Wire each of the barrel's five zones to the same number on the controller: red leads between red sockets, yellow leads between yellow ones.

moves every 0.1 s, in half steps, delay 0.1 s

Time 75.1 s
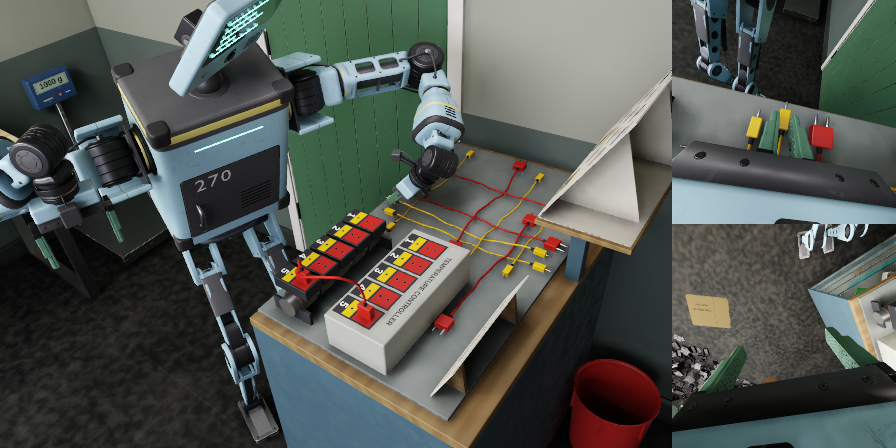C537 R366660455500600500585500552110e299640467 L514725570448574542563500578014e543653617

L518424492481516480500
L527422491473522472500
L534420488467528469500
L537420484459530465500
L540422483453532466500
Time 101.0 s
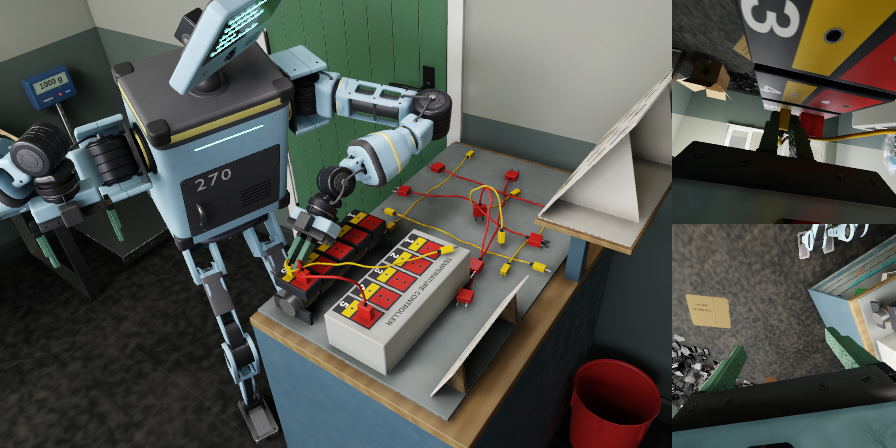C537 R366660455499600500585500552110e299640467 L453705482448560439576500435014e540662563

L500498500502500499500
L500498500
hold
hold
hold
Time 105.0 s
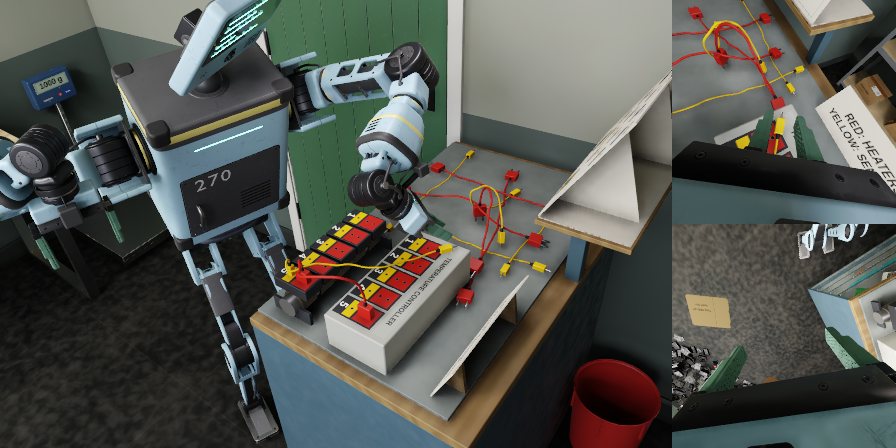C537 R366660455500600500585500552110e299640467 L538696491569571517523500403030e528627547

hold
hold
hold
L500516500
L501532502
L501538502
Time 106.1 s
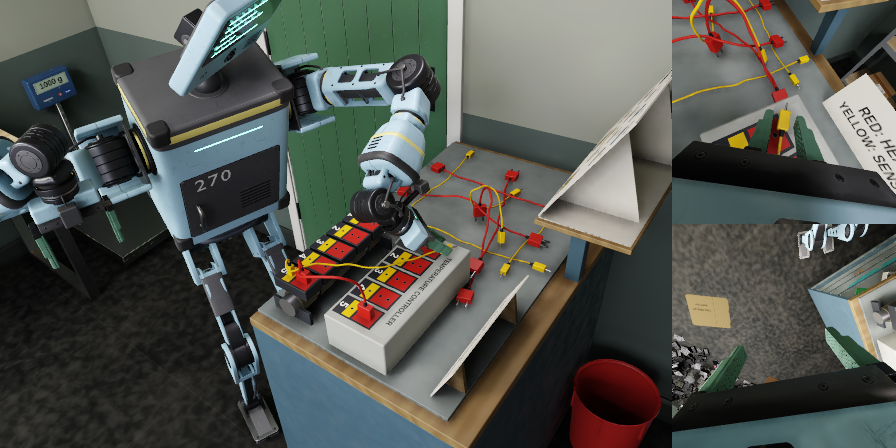C537 R366660455500600500585500552110e299640467 L538706491569571517523500403030e529633545

hold
L500500500501500502470
hold
hold
hold
hold
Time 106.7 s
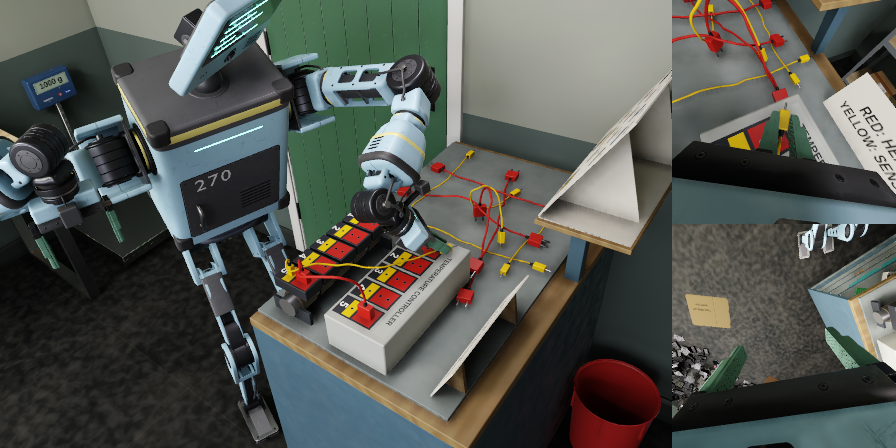C537 R366660455500600500585500552110e299640467 L538706491568571517523501403014e529633545

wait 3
L497478497499500503500
L491456493497498508500e498470512
L481446486493492520500
L469450478490484533500
L457458471488480542500
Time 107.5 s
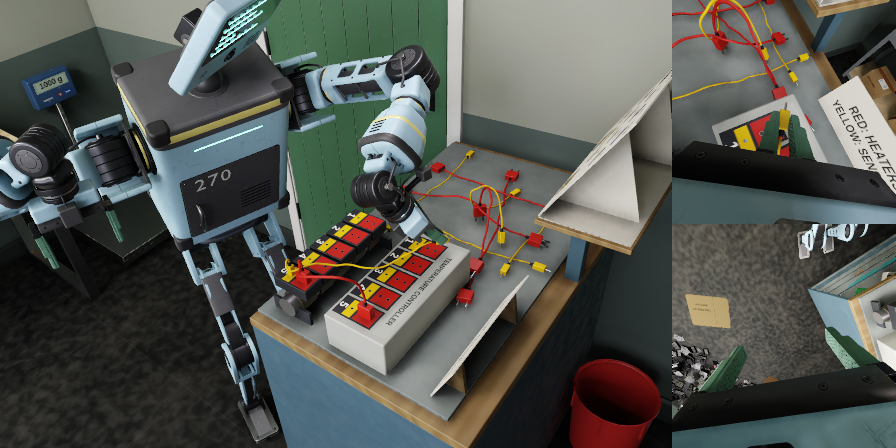C537 R366660455500600500585500552110e299640467 L535697489559579517528500404014e529628547

L449464463483480546500
L445476458479480548500
L441484458479480548500
L438490457477478547500e506516499
L437494455474478546500e509516507
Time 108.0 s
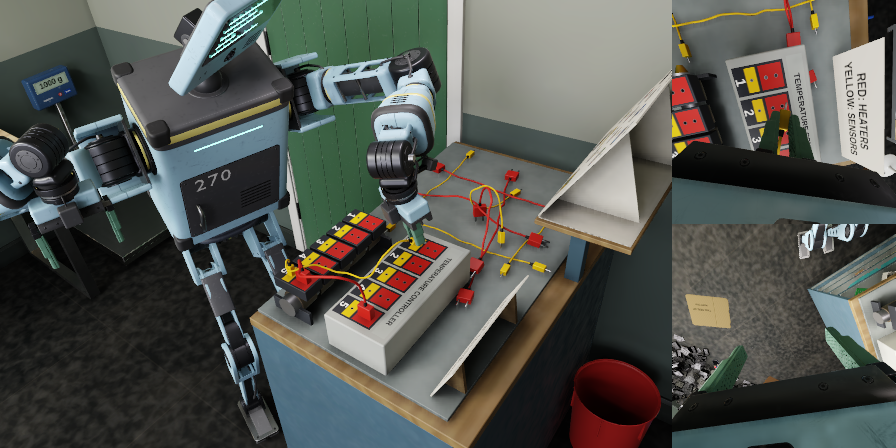C537 R366660455500600500585500552110e299640467 L518689477512599506548500412014e530630548

L437498455473480544500e514524512
L437498455471480543500e517530514
L438504457469478544500e520536517
L437500455468478542500e520536522
L435500456465480539500e519540518
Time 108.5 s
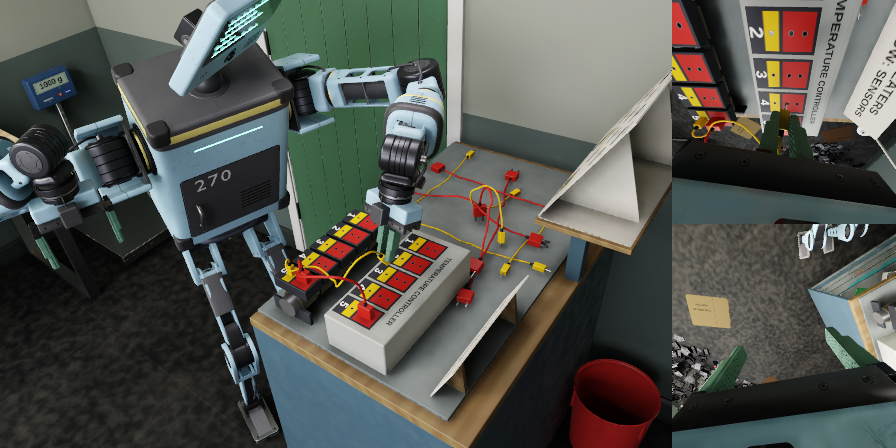C537 R366660455500600500585500552110e299640467 L501689464473593477565500424014e534638552

L435504456464480537500e518542521
L442508462466482532500e514540518
L453514466471484528500e510538513
L466526477480490519500
L481536486487494510500
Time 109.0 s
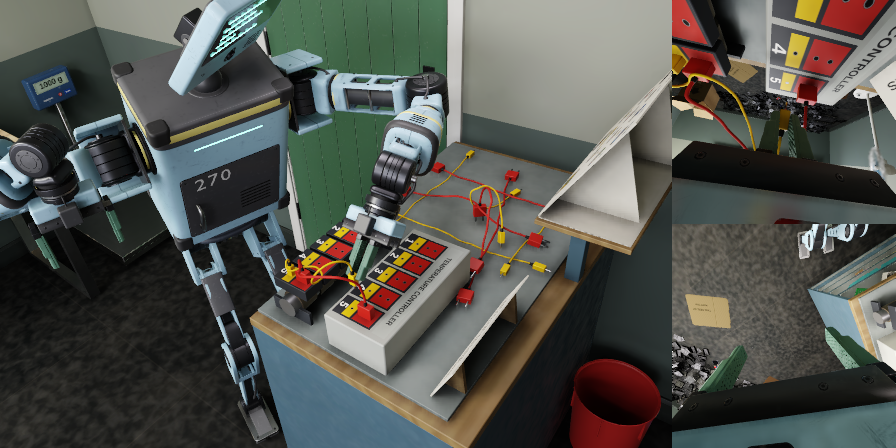C537 R366660455500600500585500552110e299640467 L487691455456574449576501435014e537647555

L491540495
L497534499
L500520500
hold
hold
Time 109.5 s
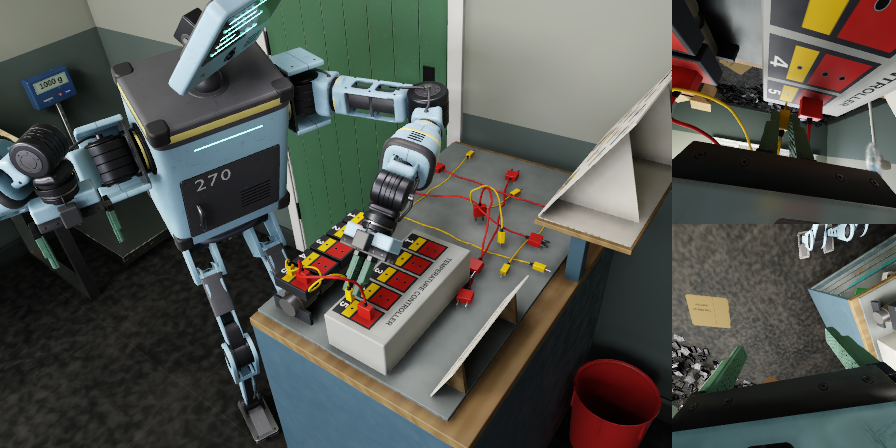C537 R366660455500600500585500552110e299640467 L486699454455571445577500436014e538653556

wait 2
L500510500
L500522500
L500526500
L501520502
L501510502
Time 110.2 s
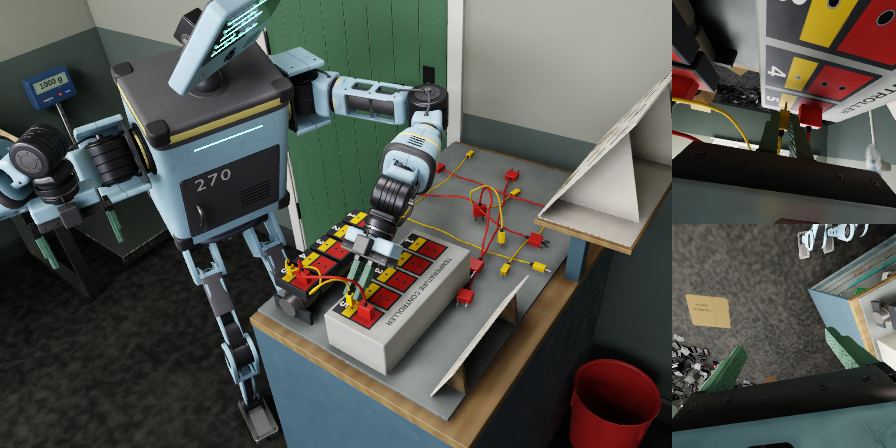C537 R366660455500600500585500552110e299640467 L486702454455571445577500436014e537655555

hold
L500506500
hold
hold
L500510500
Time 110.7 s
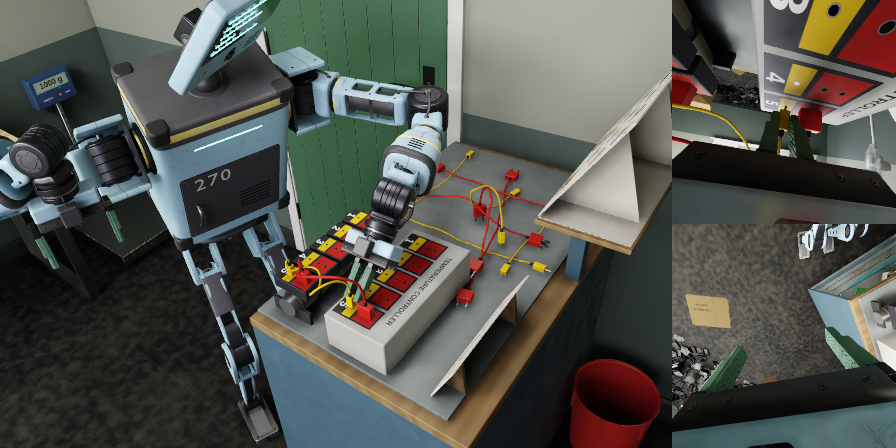C537 R366660455500600500585500552110e299640467 L486703454455570445577500437014e538656556

L497516499
L497520497502500499500
L496526495
L495530493504500498500
L493528494e494500487
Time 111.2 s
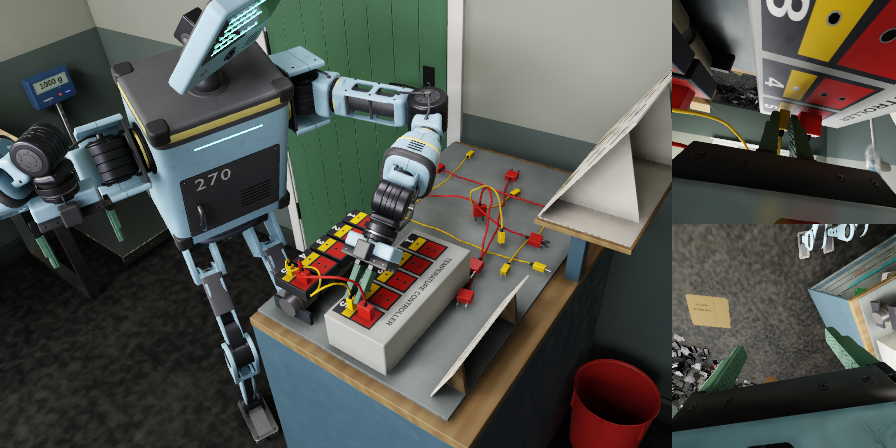C537 R366659455500600500585500553110e299639467 L486705454455570445577500437014e537657555

L493530494e494500487
Le495506489
hold
hold
L497514497
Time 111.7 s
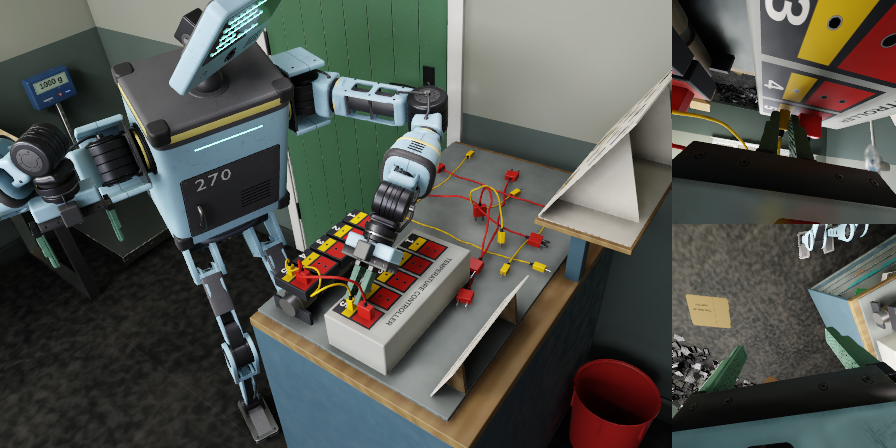C537 R366660455499600500585500552110e299640467 L486705454455570445578500437014e537656555

L500500500502500499500
L500498500
hold
hold
hold
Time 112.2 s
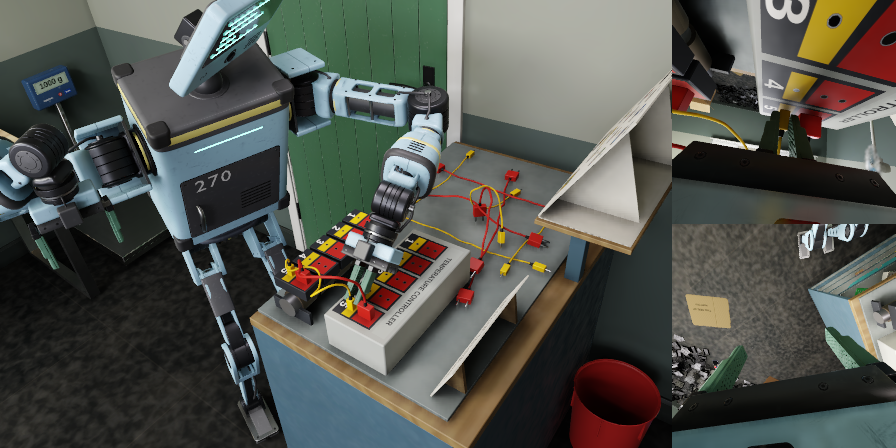C537 R366659455500600500585500552110e299640467 L486705454455571445578500437014e538656555

hold
L500496500500500500510
L500498500500500500507
hold
hold
L506492508
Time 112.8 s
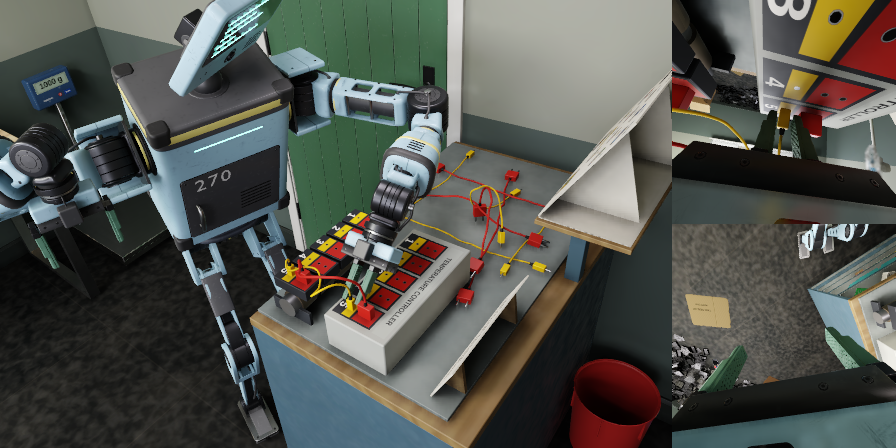C537 R366659455500600500585500552110e299640467 L486705454455571445578500437021e537656555

L516476522
L523458529502498499500
L524446531505494496500
L524434531509490492500e508444525
L524424531517484488500e502426519
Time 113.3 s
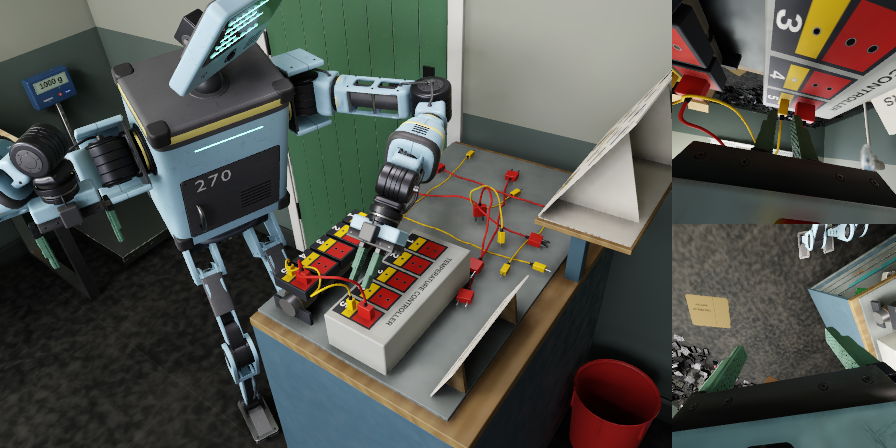C537 R366660455500600500585500552110e299640467 L491694460459573445580500440021e541647563

L525428539520478487527e499432518
L529446553522476486500e500446526
L534476575527474486500e504456540
L540494594528472488500e508462553
L544518607530472489500
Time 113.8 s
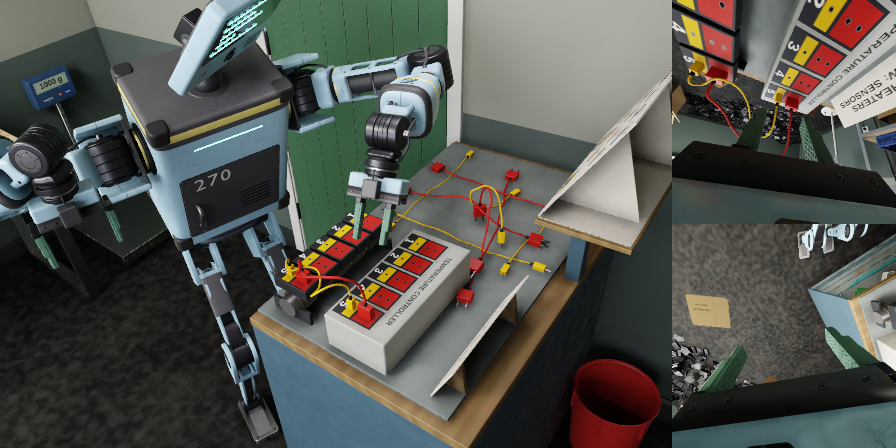C537 R366659455500600500585500552110e299639467 L499680476480587455591500458048e542633573

L544526612530472489500
L544524612531472491500
L542528613532472493500
L542528613531472496500e504506561
L543530614532472497500e503512564
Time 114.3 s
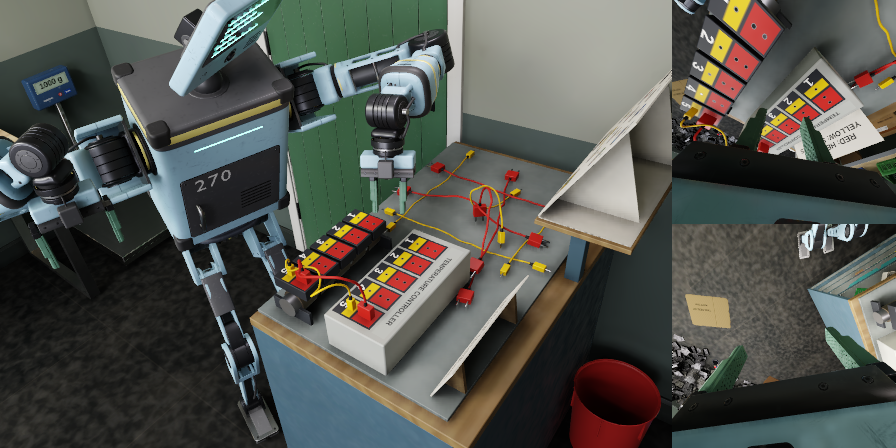C537 R366660455500600500585500552110e299640467 L510686503496597476598500482048e544633587

L543528614532472499500e502518565
L543528614533474501500e500524565
L544526614533474501500
L544528614534472503500
L543528614533472505500
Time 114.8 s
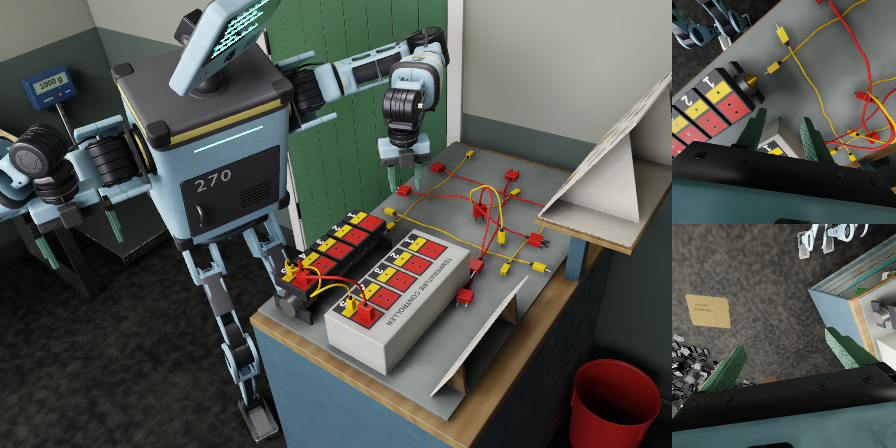C537 R366660455500600500585500552110e299640467 L523694538499600508599500512048e544641610

L543528614531472506500
L544528612532472508500
L544528614531472511500
L536524593525478509500
L521516559516486506500
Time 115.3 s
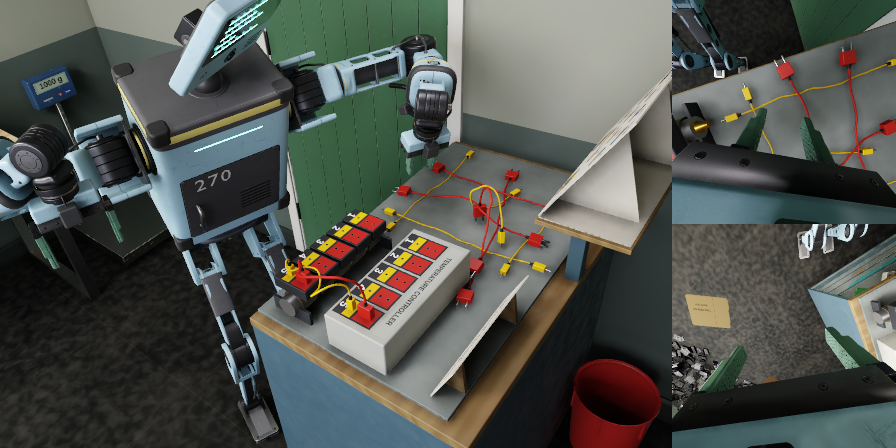C537 R366660455500600500585500552110e299640467 L535701569486593533593501538048e539651628

L512510534511492504500
L511508526508494503500
L511506526506494504500
L509506527506494504500
L509506527505494502500
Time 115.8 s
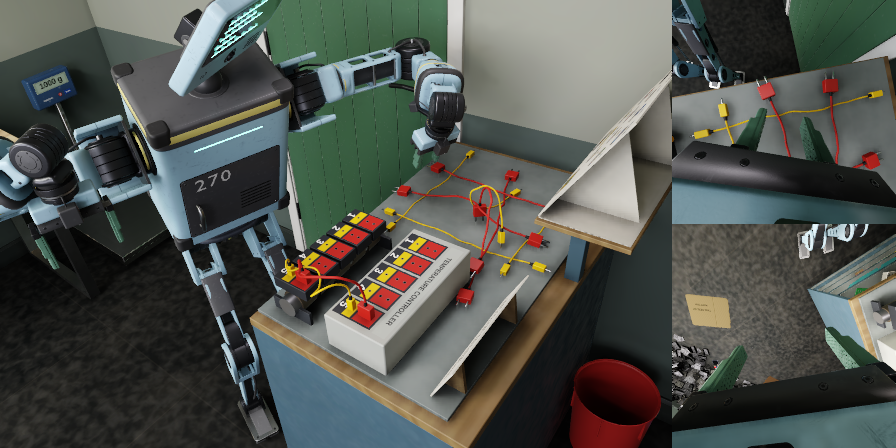C537 R366660455500600500585500552110e299640467 L538703578479589540589501545048e536654632

L510506524507494501500
L510506524508494503500e497496508
L511508530509492505500
L514510538509490505500
L516512543509490507500
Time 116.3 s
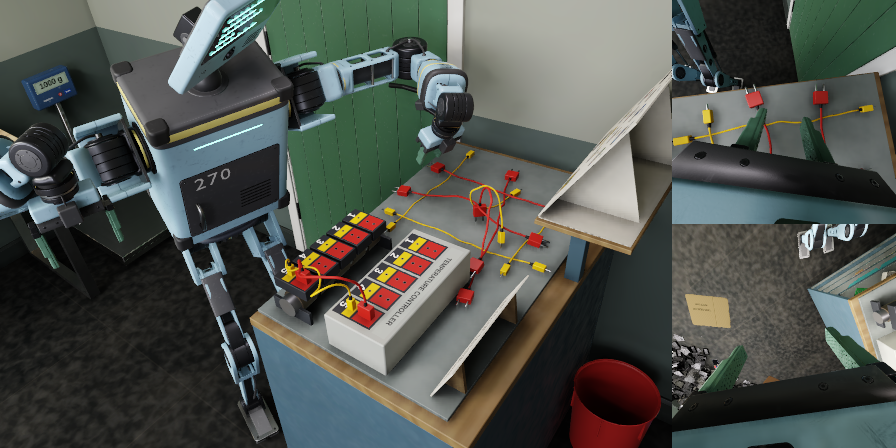C537 R366659455500600500585500553110e299639467 L541705585474586544586500550048e535654635

L517510545509490507500
L516510543509490507500
L520514552512488508500
L527522573515482511500
L527530573515482511500
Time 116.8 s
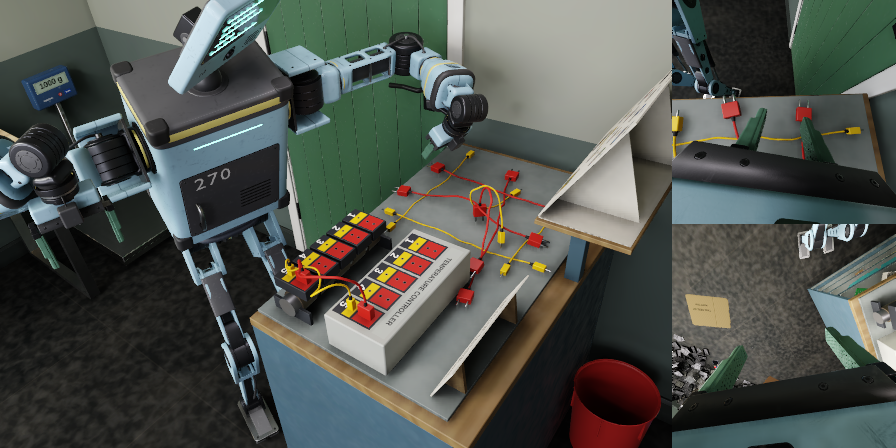C537 R366660455500600500585500552110e299639467 L546708598463579549581501559048e533652639

Re501500502 L519536550512488508500e502488495
L510538524506494504500
L503538507
L500528500
L500514500
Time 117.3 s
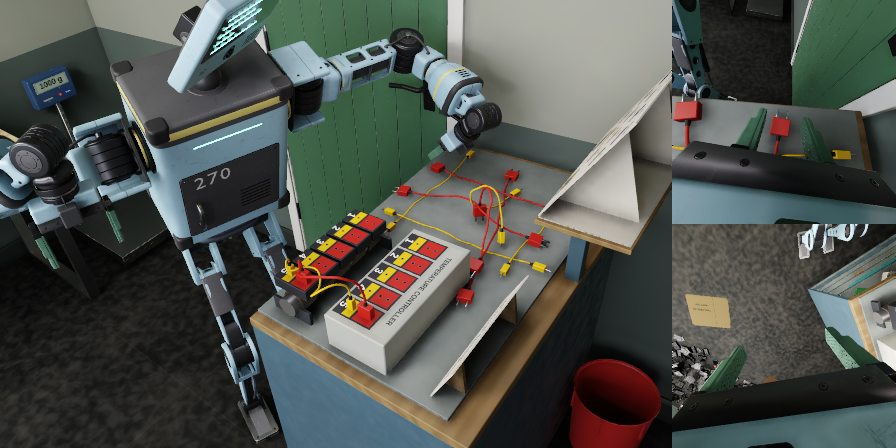C537 R366660455500600501585500552110e299639467 L550718609453572551574500567048e533650639

hold
hold
hold
hold
L502514499
L502530499503498501500
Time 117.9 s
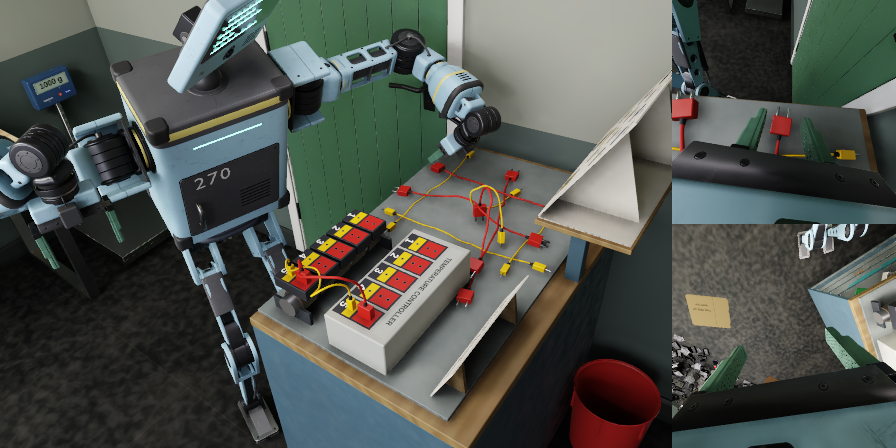C537 R366660455500600500585500552110e299639467 L550720609453572551574500567048e533650638

L502536499
L502534499
L501528502
L500520500
L500510500
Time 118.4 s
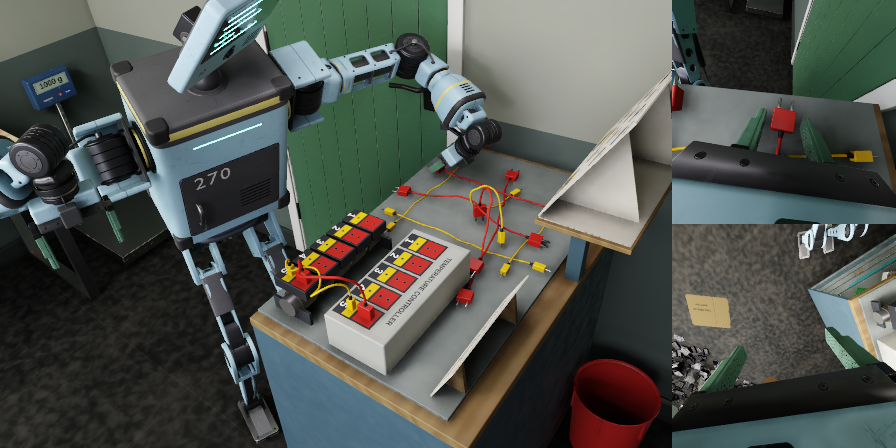C537 R366660455500600500585500552110e299639467 L551729609453571552573500568048e535653634

hold
hold
L500500500500500500470
hold
hold
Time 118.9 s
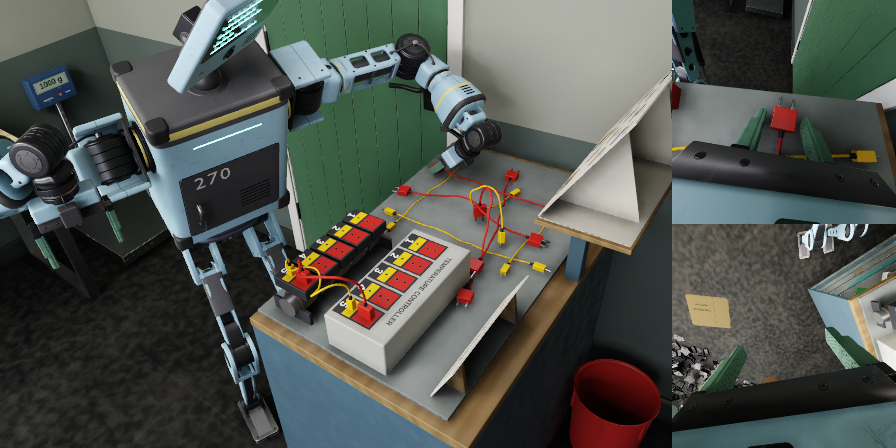C537 R366660455500600500585500552110e299639467 L551729609453571552574500568033e535653634

hold
hold
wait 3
L500490500
L502480499
L505462496497500497500
